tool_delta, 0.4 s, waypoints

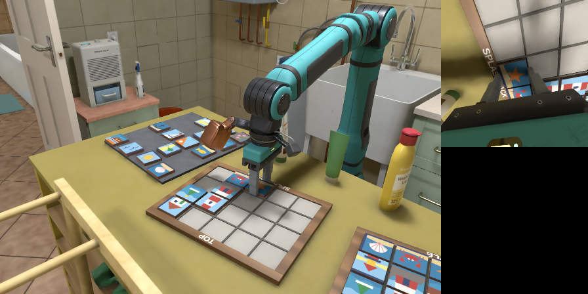R 103 481 708, 0 100 1, -58 0 -81, 54. Camera 507, 0 47 88, 100 -1 0

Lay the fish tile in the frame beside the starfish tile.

R499500492500500500515
